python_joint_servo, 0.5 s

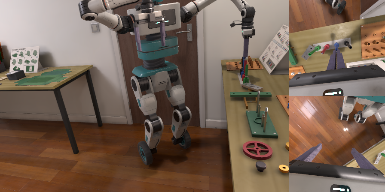R joints 121 50 -98 113 -66 97 -117, 388 -209 1076, 0 0 -100, 0 100 0, 128. L joints -35 122 9 102 114 -58 64, 413 442 898, 0 0 -100, -72 69 0, 4. Torso joints 359. Base. Camera 1389 -687 1264, -86 34 -39, 42 90 -13
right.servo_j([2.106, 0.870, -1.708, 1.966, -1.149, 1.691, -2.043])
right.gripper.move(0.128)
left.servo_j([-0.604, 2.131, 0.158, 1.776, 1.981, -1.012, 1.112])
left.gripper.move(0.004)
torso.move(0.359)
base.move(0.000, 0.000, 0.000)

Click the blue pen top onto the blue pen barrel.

left.servo_j([-0.613, 2.131, 0.160, 1.776, 1.978, -1.004, 1.114])
left.gripper.move(0.000)
base.move(0.000, 0.000, -0.001)
